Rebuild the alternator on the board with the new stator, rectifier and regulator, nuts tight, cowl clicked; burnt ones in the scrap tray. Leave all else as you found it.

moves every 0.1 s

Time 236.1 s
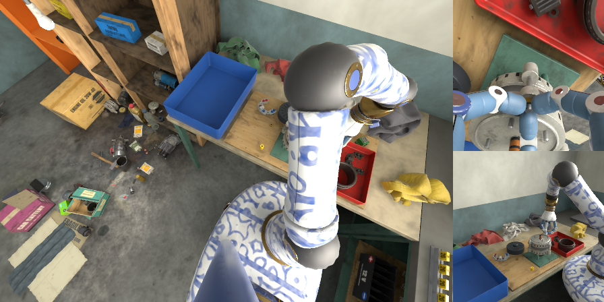C566 R596646330484599504442494419007t500488632i510506632m490506633e537551301

R500502500493545501500i501500500m499500500
R500502500497521501500t500498501i502501500m498501500
R501501500t500497500i502502500m497501500
Rt500496500i503502500m496502500
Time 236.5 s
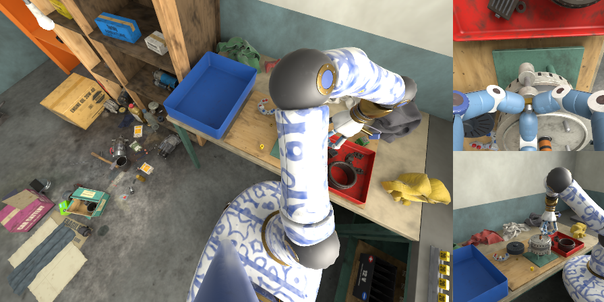C566 R596647330484599504414488450011t500486632i512507632m488507633e534555304

R500500499500500500500t500494500i505503500m493504500
Rm495503500
R500500500m497502500
R500500500502487499500
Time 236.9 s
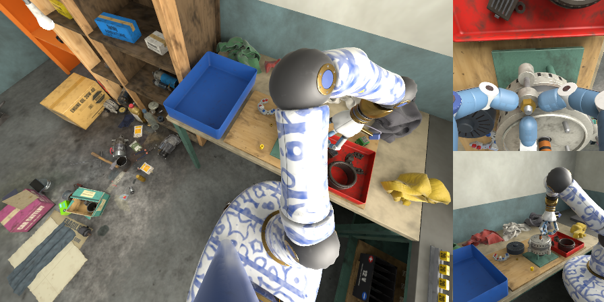C566 R596647330484599504414488450022t500481632i516509632m483510633e534555304

R500499500505464498500
R500499499508447498500
R500500499509440498500e515482484
R501500500509440498500m501500500
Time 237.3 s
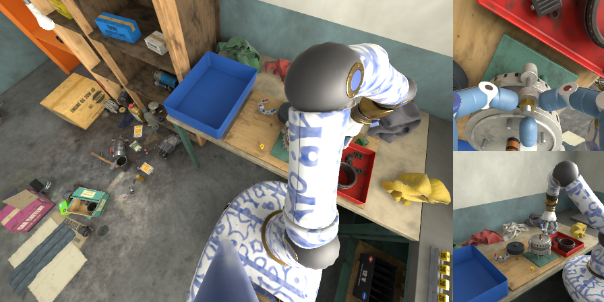C566 R596647329484599504464498407023t500480632i517510632m483510633e538549299

R500500500509440498500
R500499500510440498500
R500498500510440498500
R500498500510440498500e514489485
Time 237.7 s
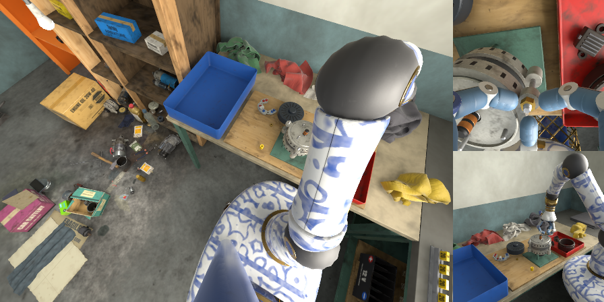C566 R596647330484599504549511414023t500480632i517510632m483510633e546543291

R500499500509440498500
R500500500509440498500
R500501500509441498500
R500502499510441498500
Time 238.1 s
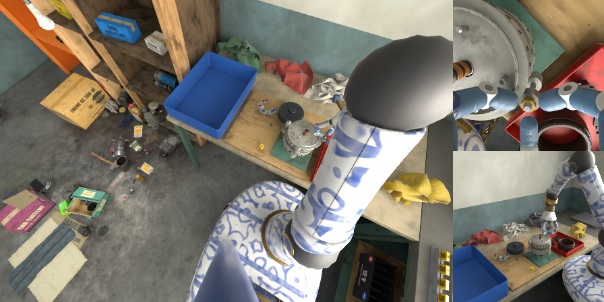C566 R596647330485599503597516484023t500480632i517510632m483510633e552539286

R500501500510440498500e511496491
R500499500509440498500
R500499500509440498500
R500499500509440498500
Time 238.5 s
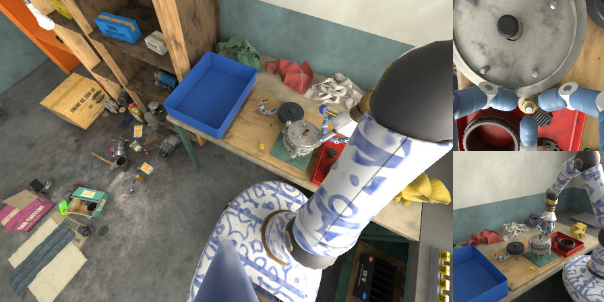C566 R596647329485599504574509567023t500480632i517510632m484510633e557538282

R500499500509440498500
R500499500509440498500t500505500i496498500m504497500
R501499500509441498500e506498495
R500500500509441498500m504497500
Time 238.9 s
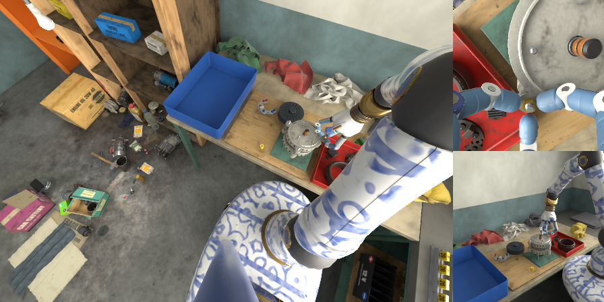C566 R596646330485599504496496600016t500484632i514508632m486508633e560536279

R500501500509440498500t500504500i496498500m505497499
R500502499509440498500i496498501m505498500
R500501499509440498500t500504500i496497500m501500500
Rt500504501i501499500m500501500
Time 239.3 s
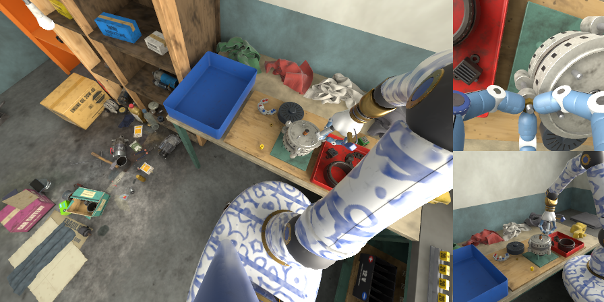C566 R596647330485599504421486559010t500488632i511507633m488506633e564536277

R500501500499510501500t500502498i496496497m507497496
R499501500494543502500e493501506
R499501500491554502500t500503498i493498497m508496496
R499501500491556502500t500504498i492498496m508496496
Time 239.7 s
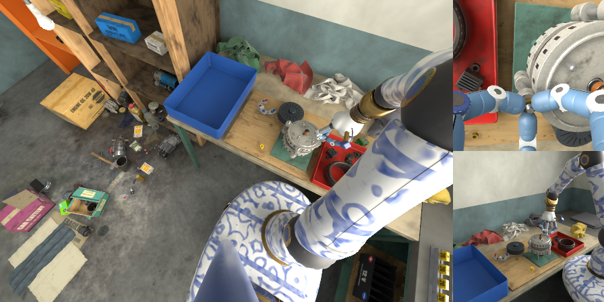C566 R596647330485599504450489586009t500488632i512505633m489506633e562536279

R500501499491557502500m508496495
R500501500491557502500t500505497i491498495m509495495
R500501500491557502500i490497494m510495494
R500501500491557502500t500506496i489496493
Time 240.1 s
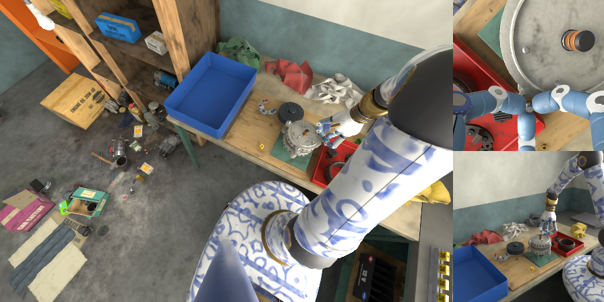C566 R596647330485599504528501596008t500489632i511507633m489504633e560537280

R500501500491557502500m511496493e489503509
R500501500491557502500t500506496i489494493m512496493
R500501500491557502500
R500501500491556502500t500507495i488494492m513496492
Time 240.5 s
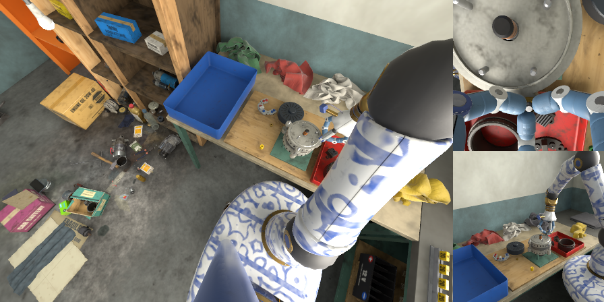C566 R596647330485599503589512545007t500489633i511507633m489504633e556538284

R500502500492556502500t500508494i487494491m514496491
R500502500491557502500e486506511
R500501500491557502500t500509493i486493490m515495489
R500501500491557502500
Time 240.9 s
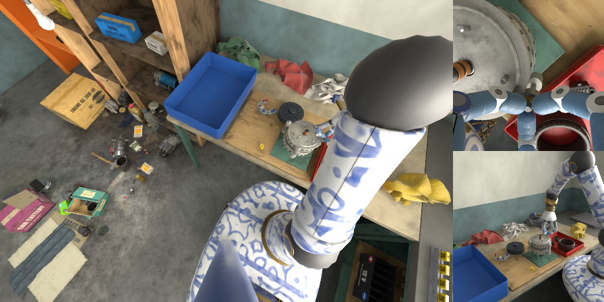C566 R596647330484599504593516465007t500489633i510507632m489504633e551540287

R500501499491557502500t500511492i485493490m516494488
R500501499491557502500t500511491i484492489m517494487e483511515
R500501499491556502500
R501501499491556501500t500512490i483492487m518493485
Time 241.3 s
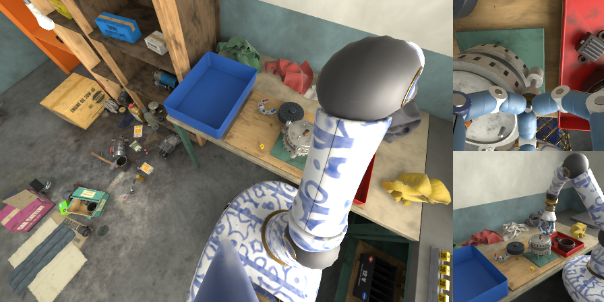C566 R596646329484599504538510408007t500489633i511507632m490504633e545544292

R501501499491557502500
R501501499493545501500t500507495i491495494m510496493
R501501499496523501500t500500501i500499500m501500500
Rt500499500i501500500m499500500
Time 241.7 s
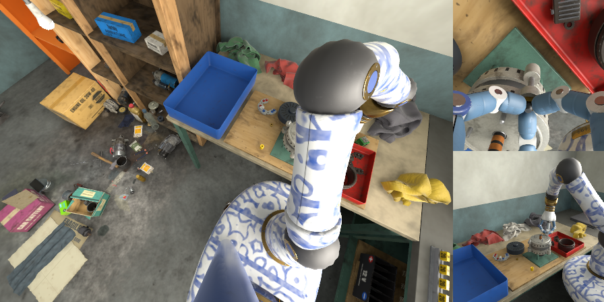C566 R596646330485599504480501402007t500488632i510507632m490505634e540548297

Rt500498500i502501500m498501500
Rt500497500i503502500m498502500
Rt500497500i503502500m497502500
Rt500493500i505503500m493505499
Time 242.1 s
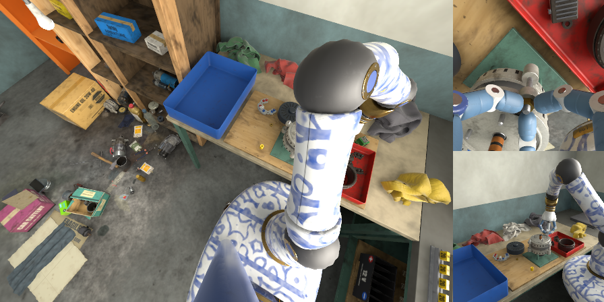C566 R596647329484599504479500402013t500485632i513508632m487506634e540548297

Rt500495500m495504499
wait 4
Rm501500500
hold
hold
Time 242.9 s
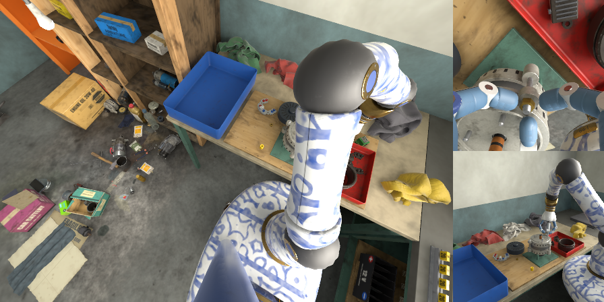C566 R596647329484599504478500402023t500480632i517510632m483510633e540548297

R504492503500499500500t500502499i499499499m502499499
R511485507501495499500t500506497i493495496m507496496
R522489515502482498500t500502499i498498499m502498499
R531498521504469497500t500505498i493496496m507496496e523510516
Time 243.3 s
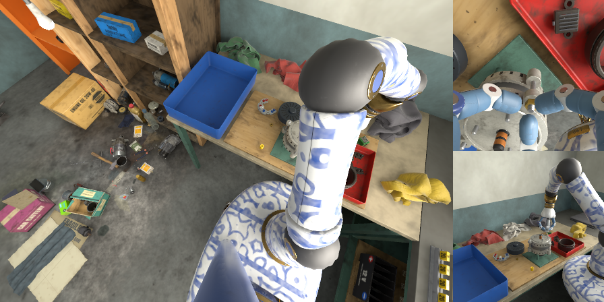C566 R601643333486599503490502401014t500484631i513507630m487507630e543548298

R536506525505460496500t500498502i503502502m497502502
R537509524505455495500i503502503
R536510523505453495500
R536512524505453495500
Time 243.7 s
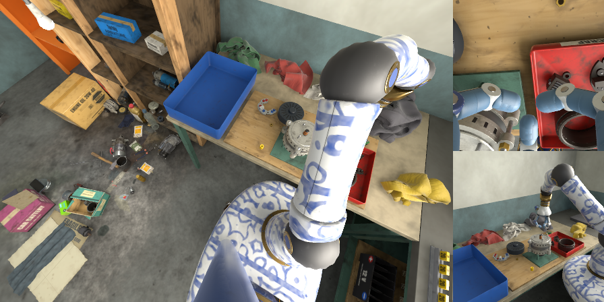C566 R616646343490599501550506414018t500482632i515509632m485509632e556554306

R534516523504453495500
R532521521503453496500
R528527519502453496500e526522513
R524532516502454496500e522522512
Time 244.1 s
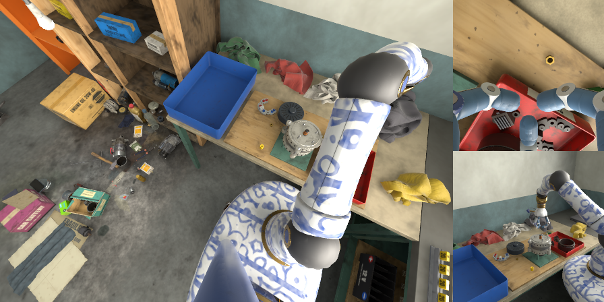C566 R629655352495600500594505466020t500482633i515509633m485509632e568563311

R517535512502458496500e518520509
R512536508502464497500
R506532504501476498500
R503525501500487498500
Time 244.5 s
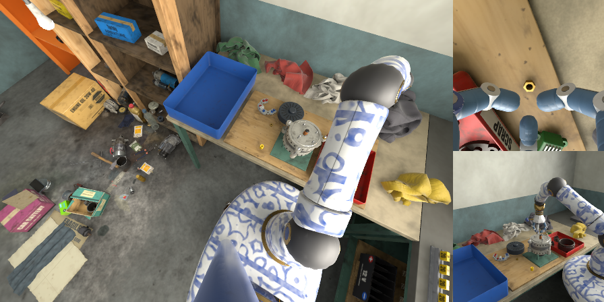C566 R635669356499600500599501516020t500482633i515509633m485509632e575571314

R500514500
R500505500
hold
hold
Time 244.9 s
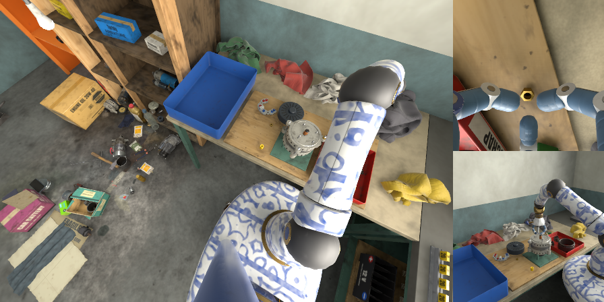C566 R635673356500600500598500520020t500482633i515509633m485509632e576572315

R499507500
R498514501501501501500t500503500i497498500m502499500
R499513501t500505500i496497500m504498500
R500506500500500500500t500505500i495497500
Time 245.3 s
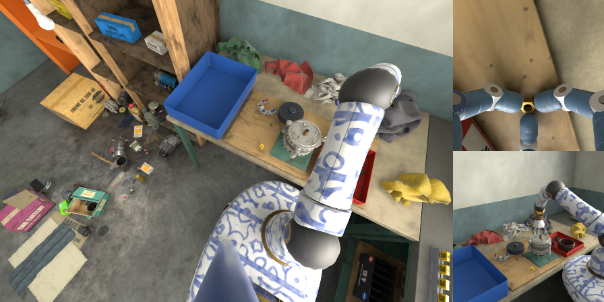C566 R635677356499600501598501519013t500486633i512507633m487508632e577574316

R500502500t500504500i495497500m504498500
R500500500t500504500i495498500m504497500
Rt500500499i499500499m500499500
Rt500501498i497498497m503498498
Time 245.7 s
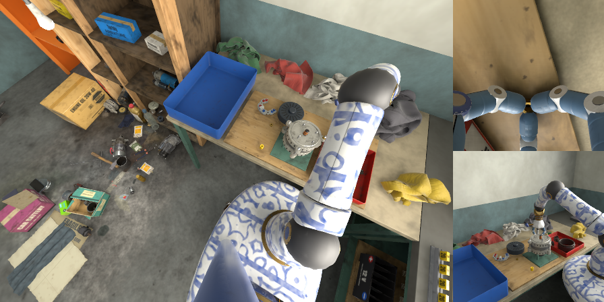C566 R635677356500600500598500520009t500488632i510506633m488507633e577574316

Rt500502497i495497495m504498496
R500499500t500503499i495497497
R500493500t500503499
R500486500t500504498i495497497m505497497
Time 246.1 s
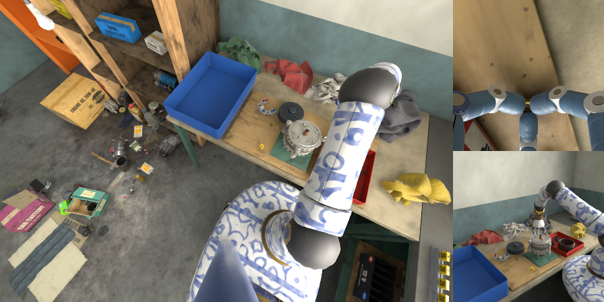C566 R635675356500600500598500520007t500488632i509505632m489506632e577574316

R500489499i494497496
Rt500505497i494496495m506496496
hold
hold
R498484500500494500500
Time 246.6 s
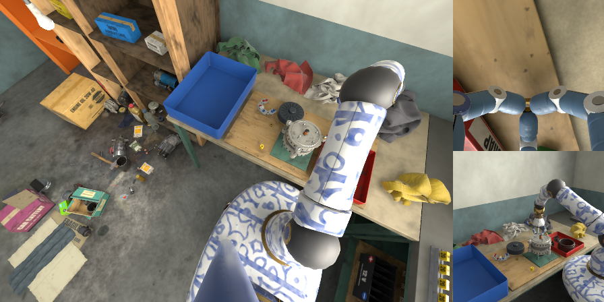C566 R635673356500600500598500520007t500488632i509505632m489506632e576572315

R495470500500485500500
R488464498500470500500
R482466497500456500500e489472483
R476469497500449500500
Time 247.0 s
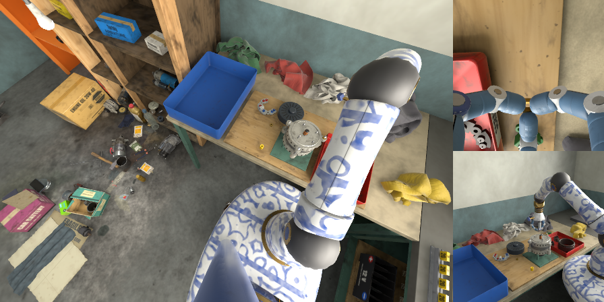C566 R630660355500600501582500557007t500488632i509505632m489506632e573562309

R471474497500448500500
R469480496499447500500
R467484495499447501500
R466487496499447501500
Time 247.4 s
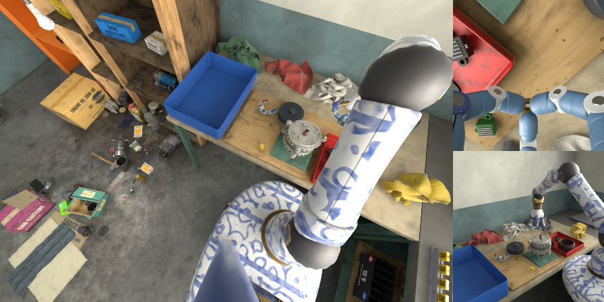C566 R617651354500600501519499598007t500488632i509505632m489506632e569551300

R466488496500447500500
R465489495500447500500e490484482
R465490495500447501500
R465490496499447501500
